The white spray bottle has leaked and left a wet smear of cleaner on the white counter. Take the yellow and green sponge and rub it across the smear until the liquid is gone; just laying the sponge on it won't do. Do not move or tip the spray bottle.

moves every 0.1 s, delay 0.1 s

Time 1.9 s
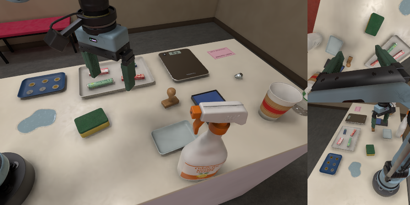C548 R476573330500600500411500546094

hold
R496503500500502500500
R490508500500506500500
R481516500500511500500
R474522500500515500500
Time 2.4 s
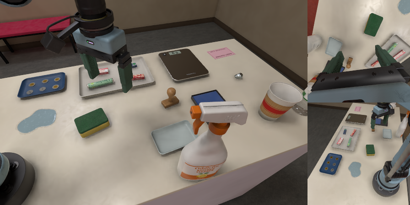C548 R474575330500600500414500551094

R470527500500518500500
R469528500500519500500
R470530500500519500500
R471531500500519501500
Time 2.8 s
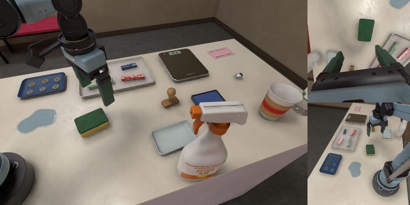C548 R462585330501600500428501570094

R474534500500517501500
R478536500500513501500
R485533500500508500500
R491527500
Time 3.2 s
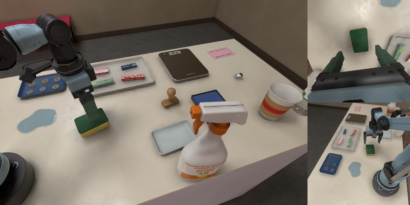C548 R454597330500600500443500582094

R496517500
R499508500
hold
R500500500
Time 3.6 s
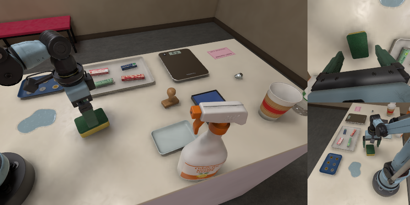C548 R451605330500600500446500584094

hold
R500501500
R500508500
R501515500
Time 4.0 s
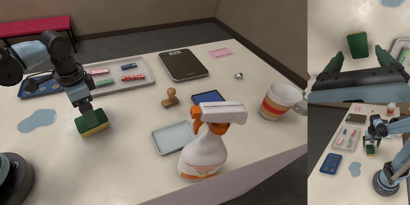C548 R451605330500600500446500584094

R501523500500501500500
R501527501
R500526501
R500520500
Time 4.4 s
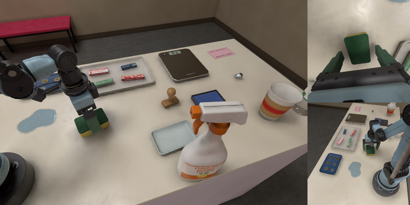C548 R452614330500600500446500584094

R500511500
hold
hold
R500500500500500500460
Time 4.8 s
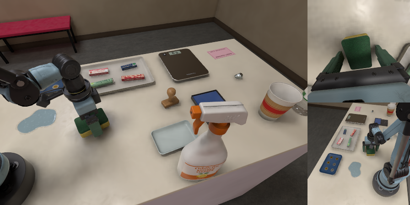C548 R452618330500600500446500584094

R500500500500500500460
R500500500500500500460
hold
R500500500500500500460
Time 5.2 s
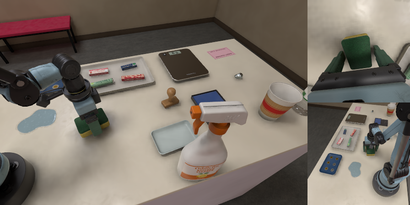C548 R452618330500600500446500584079

R500500500500500500473
hold
hold
hold
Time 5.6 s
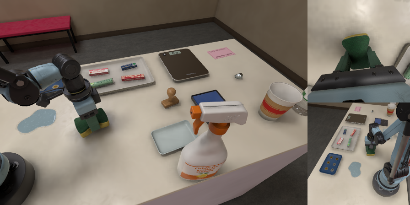C548 R452618330500600500446500584048

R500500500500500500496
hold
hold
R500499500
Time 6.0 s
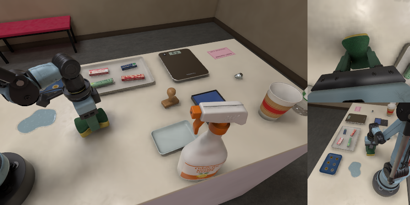C548 R452618330500600500446500584046

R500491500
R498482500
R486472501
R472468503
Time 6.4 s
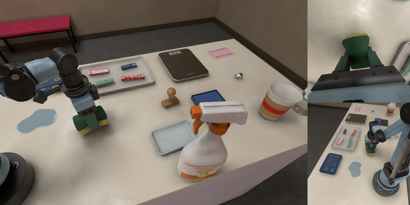C548 R451613330500600500446500584053

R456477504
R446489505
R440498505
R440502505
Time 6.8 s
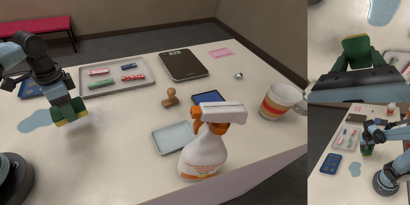C548 R434605332501600500446501584064

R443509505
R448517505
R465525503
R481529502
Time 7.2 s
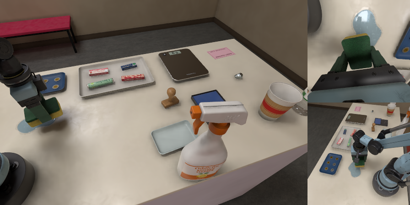C548 R413610334501600500446501584062

R494525501
R498518501
R500510500
hold
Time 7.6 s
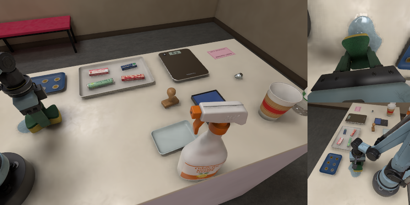C548 R410618334500600500446500584047

hold
hold
hold
hold
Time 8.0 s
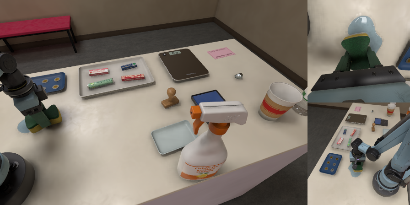C548 R410619334500600500446500584047

hold
hold
hold
hold
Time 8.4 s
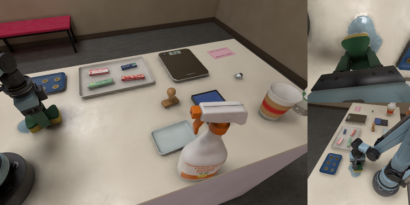C548 R410619334500600500446500584047

R494501498
R489501496
R485501495
R484500495
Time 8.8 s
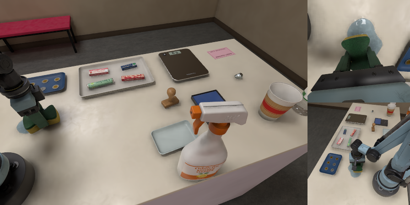C548 R408619334501600500446501584046

R485492495
R486485495
R483488494
R480498493
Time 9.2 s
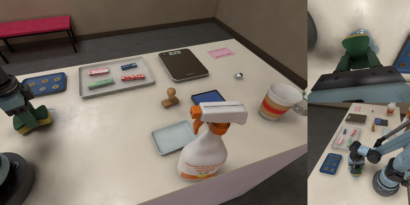C548 R402615331501600500446501584046

R484509495
R493514499
R501511506
R504505511
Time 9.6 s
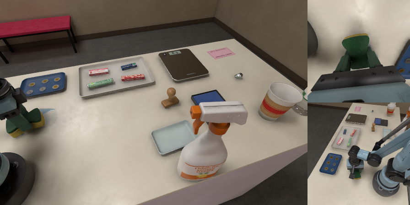C548 R397618330501600500446500584046

R505502514
R505500516501500500500
R505492515
R505485515
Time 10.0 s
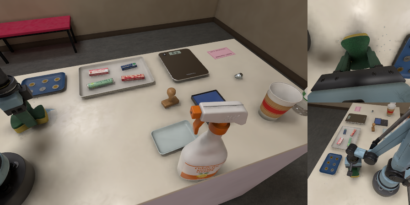C548 R399618335500600499446500584046

R507489518
R508498521
R506509516
R503514506
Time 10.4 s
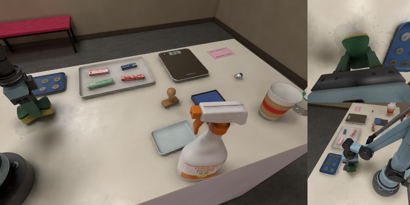C548 R402616342500600500446500584046

R508511498
R515505494
R519502489
R518502484
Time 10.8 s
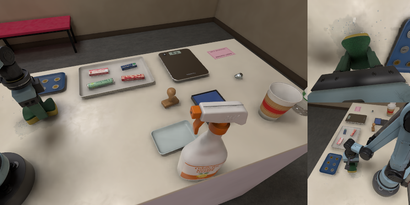C548 R405619342499600500446499584046

R514501479
R508501477
R501501476
R494501477
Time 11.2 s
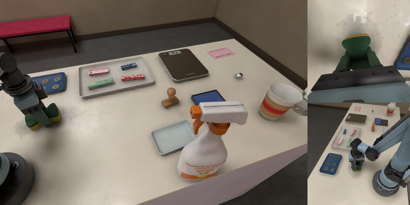C548 R409619335500600501446499584046

R486501481
R480501486
R476501493
R474501500
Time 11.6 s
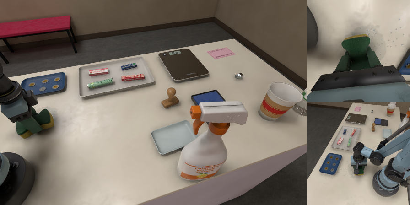C548 R404619329501600501446500584046

R475501507
R477501513
R482501518
R487501522
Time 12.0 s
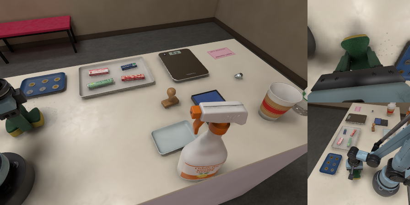C548 R395619332501600500446501584046

R494501525
R502501526
R512501523
R519501518
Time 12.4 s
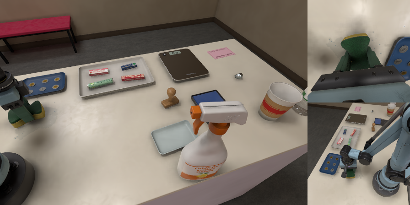C548 R394619341500600499446501584046

R524501510
R527501503
R528501496
R527501489
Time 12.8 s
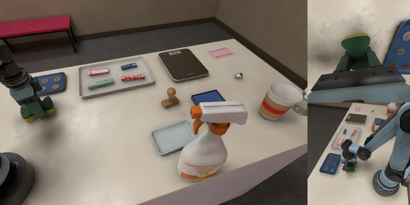C548 R403619344499600500446500584046

R523501483
R519501478
R513501474
R506502471
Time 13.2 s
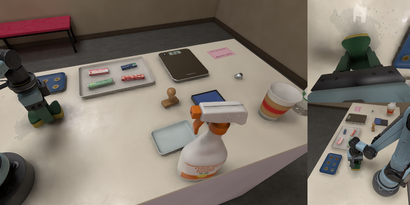C548 R410619339499600501446499584046

R496502472
R487501475
R478501481
R473501487
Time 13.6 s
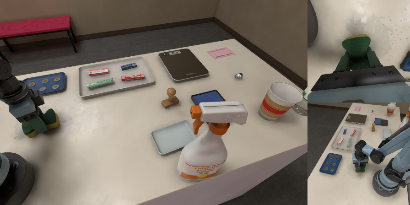C548 R409619328500600501446499584046

R470501495
R469501501
R470501508
R473501514
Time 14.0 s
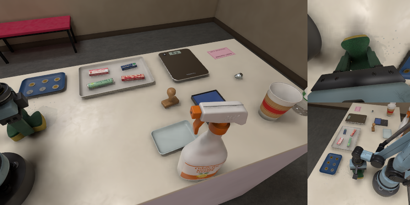C548 R398619327501600500446500584046

R478501520
R483501525
R491501529
R499501531
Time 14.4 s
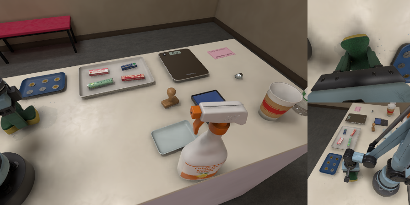C548 R391619333501600500446501584046

R509501529
R517501525
R524501519
R529501512
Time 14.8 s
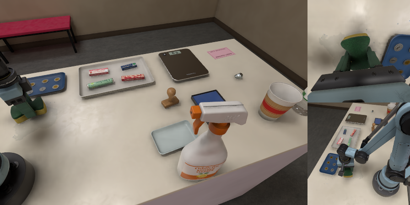C548 R394619345500600499446500584046

R531501504
R532502497
R530502490
R528501484
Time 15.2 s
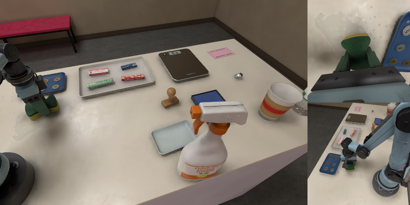C548 R406619346499600500446499584046

R525501478
R520501473
R512501469
R506501469
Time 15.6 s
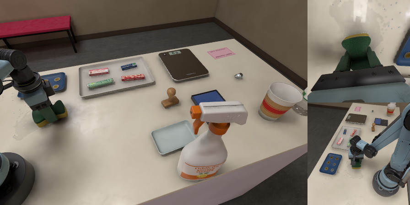C548 R414619338499600501446499584046

R502502478
hold
hold
hold
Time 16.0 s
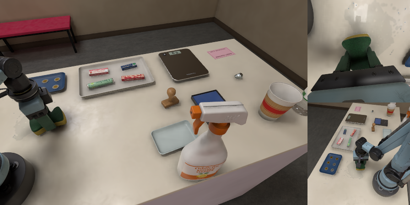C548 R415619331500600501446499584046

R493501493
R485501489
R479501487
R478501489
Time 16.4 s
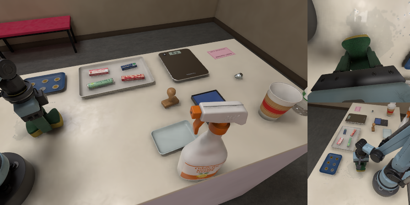C548 R412619329500600501446500584046

R477501490
R476501492
R476501494
R476501496
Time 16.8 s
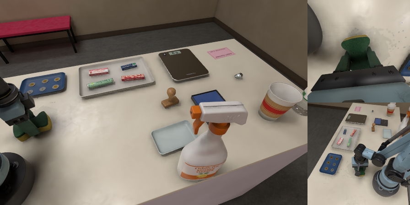C548 R404619326501600500446500584046

R476501498
R475501501
R476501504
R477501507
